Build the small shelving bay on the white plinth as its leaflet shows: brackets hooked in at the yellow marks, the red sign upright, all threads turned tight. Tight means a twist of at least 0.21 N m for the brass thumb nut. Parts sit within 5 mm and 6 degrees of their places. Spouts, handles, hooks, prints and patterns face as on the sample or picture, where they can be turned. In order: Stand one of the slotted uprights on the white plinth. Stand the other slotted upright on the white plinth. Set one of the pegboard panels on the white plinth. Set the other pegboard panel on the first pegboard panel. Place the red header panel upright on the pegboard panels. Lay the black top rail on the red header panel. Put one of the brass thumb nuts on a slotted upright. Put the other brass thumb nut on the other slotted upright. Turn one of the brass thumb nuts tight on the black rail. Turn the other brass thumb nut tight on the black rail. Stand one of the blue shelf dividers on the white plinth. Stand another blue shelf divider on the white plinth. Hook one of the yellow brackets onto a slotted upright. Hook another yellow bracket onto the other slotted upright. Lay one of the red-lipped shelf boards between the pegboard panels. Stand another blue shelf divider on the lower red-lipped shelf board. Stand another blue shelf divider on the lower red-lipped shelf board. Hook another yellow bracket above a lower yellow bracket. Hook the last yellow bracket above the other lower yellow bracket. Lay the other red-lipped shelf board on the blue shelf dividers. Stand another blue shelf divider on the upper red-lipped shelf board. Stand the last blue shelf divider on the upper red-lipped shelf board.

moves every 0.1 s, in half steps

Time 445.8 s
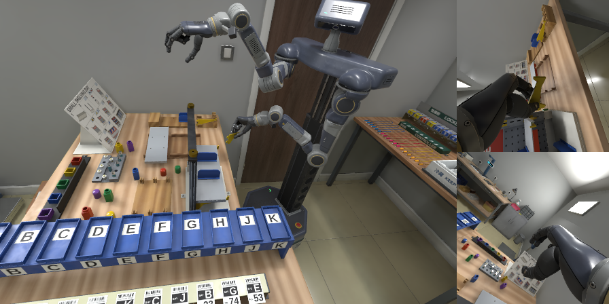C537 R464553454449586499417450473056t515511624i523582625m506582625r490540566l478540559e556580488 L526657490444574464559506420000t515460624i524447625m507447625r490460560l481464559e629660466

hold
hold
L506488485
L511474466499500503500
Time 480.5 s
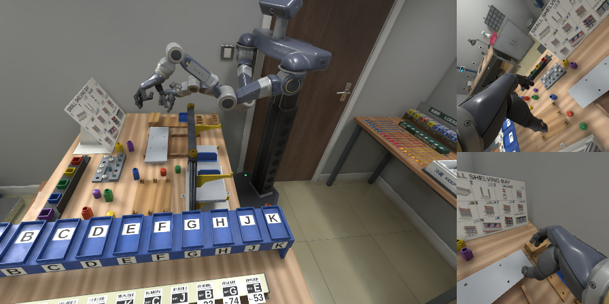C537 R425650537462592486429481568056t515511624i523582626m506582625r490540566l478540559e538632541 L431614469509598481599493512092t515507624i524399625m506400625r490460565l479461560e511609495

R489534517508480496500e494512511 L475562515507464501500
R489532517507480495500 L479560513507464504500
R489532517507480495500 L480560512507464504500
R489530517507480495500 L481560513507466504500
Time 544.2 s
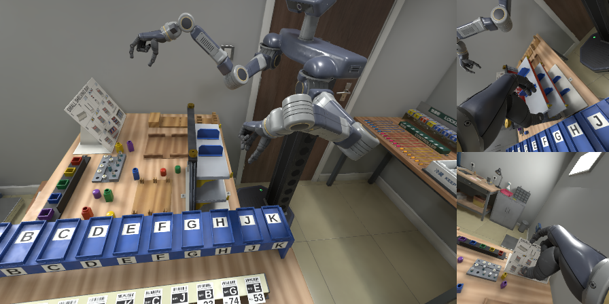C537 R418572489463591482407462498036t515511624i523582626m506540564r490540566l478540559e519587505 L529605388467594493519499402050t515486624i523421625m506421626r490460566l479461559e610586391

hold
hold
L504500489500502500500
L505502471498506499500
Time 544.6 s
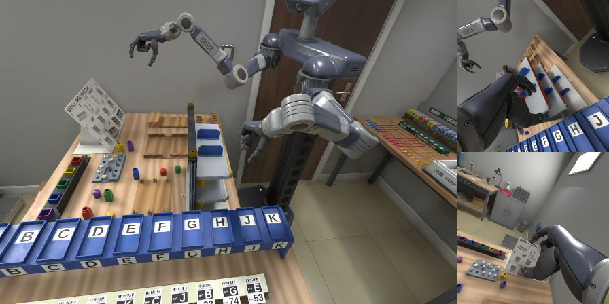C537 R418572490463591481407462498036t515511624i523582626m506540564r490540566l478540559e519587506 L529605386467594493517499402050t515486624i523421625m506421626r490460566l479461559e610586391

L507504456498510499500e483472493
L509504448501514498500e479460493
L509500455501512498500e481458494
L508500470500508500500e485464494
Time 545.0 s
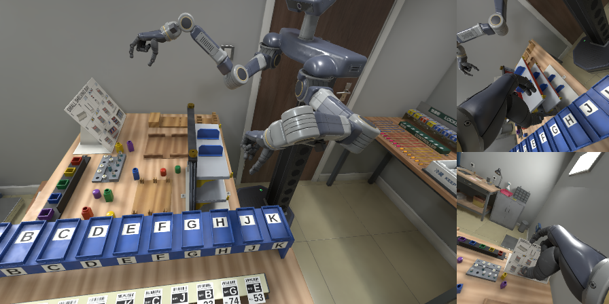C537 R418572490463591481407462498036t515511624i523582626m506540564r490540566l478540559e520586505 L530606376468595496509499400050t515486624i523421625m506421626r490460566l479461559e606579389

L505498487
R503496504
hold
hold
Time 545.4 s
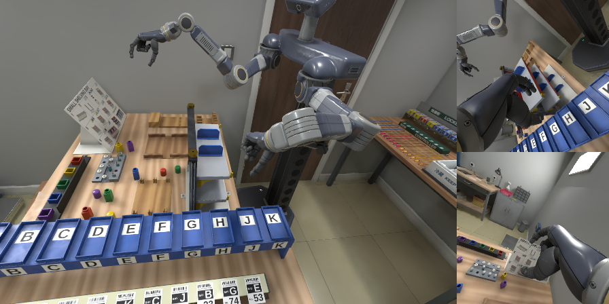C537 R418572490463591482407462498036t515511624i523582626m506540564r490540566l478540559e519587506 L530606374467594497508499400050t515486624i523421625m506421626r490460566l479461559e606577389

hold
hold
hold
R503498504
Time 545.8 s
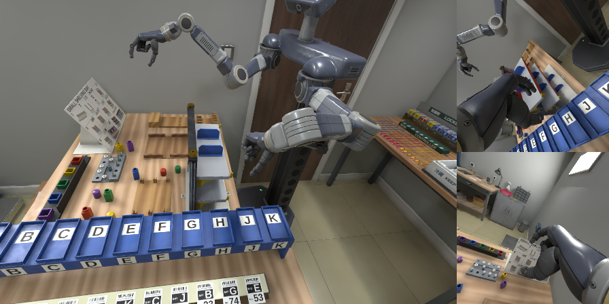C537 R418572490463591482407462498036t515511624i523582626m506540564r490540566l478540559e519587506 L530606374468595496508499400050t515486624i523421625m506421626r490460566l479461559e606577389

hold
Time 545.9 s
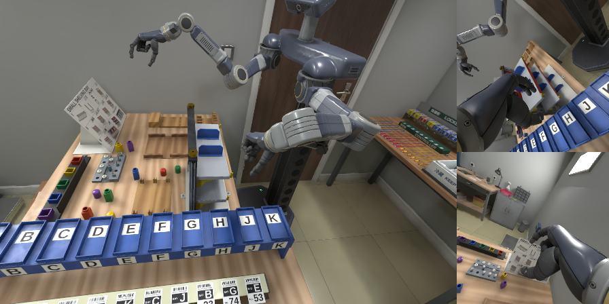C537 R418572490463591482407462498036t515511624i523582626m506540564r490540566l478540559e519587506 L530606374468595496508499400050t515486624i523421625m506421626r490460566l479461559e606577389

hold
hold
L501498503
done
